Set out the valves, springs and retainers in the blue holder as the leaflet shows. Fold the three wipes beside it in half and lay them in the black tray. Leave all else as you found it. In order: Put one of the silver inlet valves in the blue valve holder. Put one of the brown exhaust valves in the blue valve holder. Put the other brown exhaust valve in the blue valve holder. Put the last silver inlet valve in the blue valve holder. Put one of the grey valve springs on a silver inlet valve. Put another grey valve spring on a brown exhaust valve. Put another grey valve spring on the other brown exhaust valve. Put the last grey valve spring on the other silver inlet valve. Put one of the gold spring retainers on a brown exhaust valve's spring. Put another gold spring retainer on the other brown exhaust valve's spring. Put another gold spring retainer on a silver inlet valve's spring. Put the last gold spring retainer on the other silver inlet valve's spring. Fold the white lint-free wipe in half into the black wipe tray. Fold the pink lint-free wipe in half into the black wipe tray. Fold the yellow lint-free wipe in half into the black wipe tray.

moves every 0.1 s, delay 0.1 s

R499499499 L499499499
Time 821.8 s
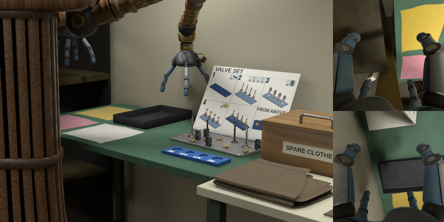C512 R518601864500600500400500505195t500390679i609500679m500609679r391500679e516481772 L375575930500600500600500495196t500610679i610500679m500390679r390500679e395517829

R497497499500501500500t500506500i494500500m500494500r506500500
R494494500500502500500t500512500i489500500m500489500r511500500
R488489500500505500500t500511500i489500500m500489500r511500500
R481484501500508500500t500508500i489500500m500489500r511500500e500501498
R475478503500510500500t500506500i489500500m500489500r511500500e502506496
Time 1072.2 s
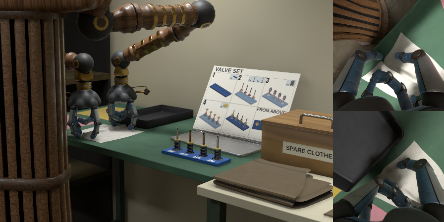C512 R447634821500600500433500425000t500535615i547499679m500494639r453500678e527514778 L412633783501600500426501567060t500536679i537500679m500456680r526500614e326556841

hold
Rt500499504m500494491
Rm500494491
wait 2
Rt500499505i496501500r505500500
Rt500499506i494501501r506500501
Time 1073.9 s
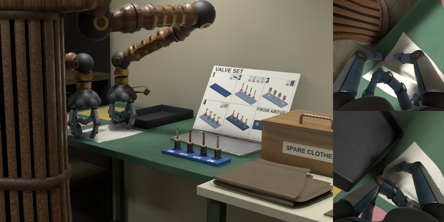C512 R447634821500600500433500425000t500535615i534500678m500493639r474500676e527514778 L412634783501600499426501567052t500534679i537500679m500463680r526500614e326556841

Rr493500502
Rr492500503
Rt500499504
Lt500493502m500506501
hold
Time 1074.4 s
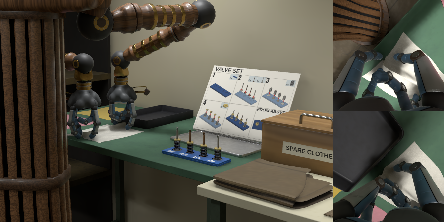C512 R447634821500600500433500425000t500535615i534500678m500494640r467500678e527514778 L412634783501600499426501567051t500533680i537500679m500463680r526500614e326556841

Lt500492502
Rt500499506 Lt500492501m500506501
L500502498500500500500t500491500m500506500
Lt500490500m500506501
Lt500487497m500506500
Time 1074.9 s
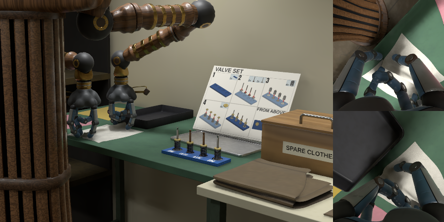C512 R447634821500600500433500425000t500535615i534500678m500493639r467500678e527514778 L412633783499600501425499567036t500528684i537500679m500472682r526500614e327555841

Lt500485496m500506500
Rt500499504 Lt500484494m500506500
Lm501506500
Lm501506500
Lm501506499
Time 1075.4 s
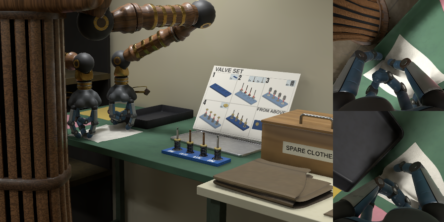C512 R447634821500600500433500425000t500534615i534500678m500493640r466500678e527514778 L413633782500600500426500567009t500508678i537500679m500480682r526500614e326556841

Rt500500505 Lm501506499
Rt500500506i494500501m500494491r506500501 Lm502508498
Rt500500507
hold
Ri494500500r506500500
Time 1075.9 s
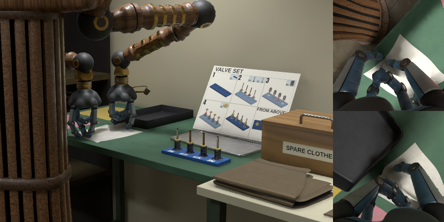C512 R447634821500600500433500425000t500535615i532500680m500493639r470500680e527514778 L413633782501600499426501567005t500508678i537500679m500483682r526500614e326556841

Rt500499504i494500500r506500500 Lm501505498
Rr506500500 Lm501506498
Ri494500500r506500500
Ri494500500r506500500 Lm501507498
Rt500499505r506500500
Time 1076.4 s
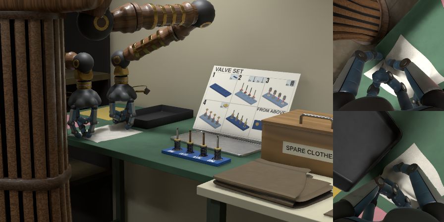C512 R447633821501600499433500425000t500535615i530500681m500493639r479500680e527513779 L413633782501600499426501567005t500508678i537500679m500484683r526500614e326556841

Rt500500506i494500500r506500500
Rt500500507r506500499
Ri494500500r507500499
Rr508500497
Rt500499504i494501500r507500498
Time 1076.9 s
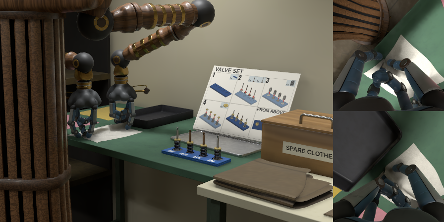C512 R447633820502600499433500425000t500535616i529500683m500494640r487500680e527513779 L413633782501600499426501567004t500508678i537500679m500484683r526500614e326556841

hold
Rr502500499
Rt500499505i494502500
hold
Rt500499506
Rt500500507
hold
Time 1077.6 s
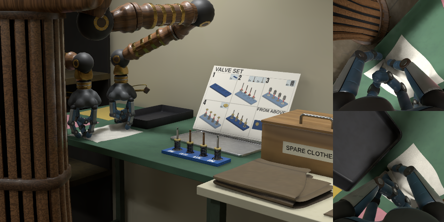C512 R447633821502600499433500425000t500535615i528500685m500493639r493500677e526513780 L413633782501600499426501567004t500508678i537500679m500484683r526500614e326556841

R497504500
Rt500499504 L497502501
R497503500 L497501501
R497502500 L498500501
R498502500t500499505 Lm501506498
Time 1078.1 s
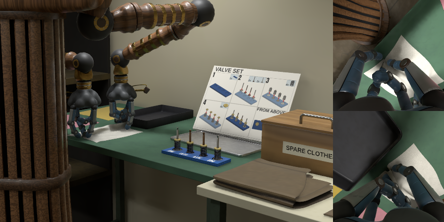C512 R447632821502600499434500425000t500535615i529500685m500493640r493500677e527513779 L412633783501600500426501567003t500508678i537500679m501485682r526500614e326556841

R498501500 L499499499
R498500500t500499506 L499498499m501506498
Rt500500507
R499499499 L499498499
hold
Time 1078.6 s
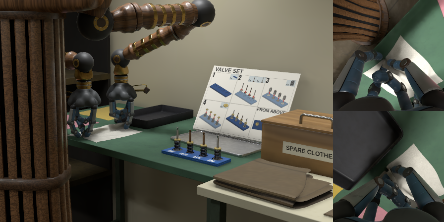C512 R447633821501600500433500425000t500535615i524502684m500493639r493500677e527513778 L412633783500600500426500567000t500508678i537500679m502489682r526500614e326555841

Rt500499504
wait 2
Rt500499505
hold
Rt500499506 L499500499
Rt500500507
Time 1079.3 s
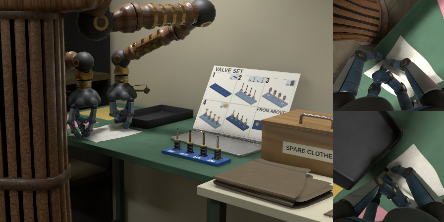C512 R447632821500600500433500425000t500535615i523502684m500493639r493500677e528513778 L412632783500600500426500567000t500508678i537500679m502489682r526500614e327555841

Rm500494491
L499500499
Rt500499504m500494491
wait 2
Rt500499505
Rt500499506
Rm500494491
Rt500499507
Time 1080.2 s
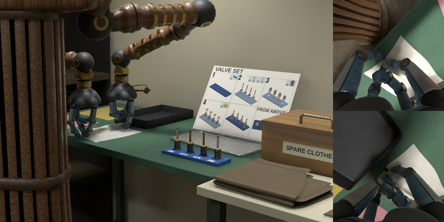C512 R447632821500600500433500425000t500535615i523502684m500493639r493500677e528513778 L412632783500600500426500567000t500508678i537500679m502489682r526500614e327555841

hold
hold
Rt500499504
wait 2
Rt500499505
Ri489499496r502500499
Rt500500507i487499495
Ri487499494m500494491
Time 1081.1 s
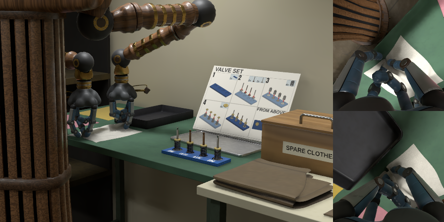C512 R447632821500600500433500425000t500535615i521502683m500493639r493500677e528513778 L412632783500600500426500567000t500508678i537500679m502489682r526500614e327555841

Ri489499495r501500499
Ri492499496
Rt500499504m500494491
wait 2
Rt500499505
Rt500499506
Rm500494491
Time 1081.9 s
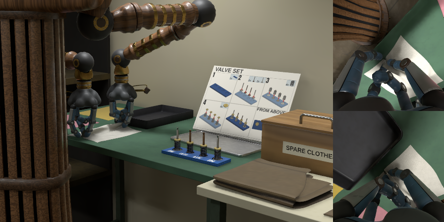C512 R447632821500600500433500425000t500535615i512501679m500493639r493500677e528513778 L412632783500600500426500567000t500508678i537500679m502489682r526500614e327555841

Rt500499507
hold
Lt500497498m499504498
Rt500499504 Lm498502498
Lm498500499
hold
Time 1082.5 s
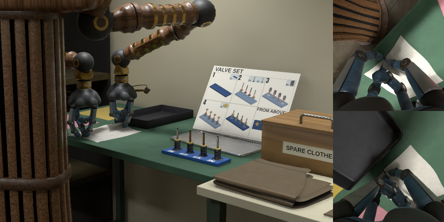C512 R447632821500600500433500425000t500535615i512501679m500493640r492500677e528513778 L412632783500600500426500567000t500508677i537500679m502489681r526500614e327555841

Rt500499505 Lm498503498
hold
Rt500500506 Lm499504497
Rt500500507m500494491
Lm499505497
Lm499506496
Rt500499504
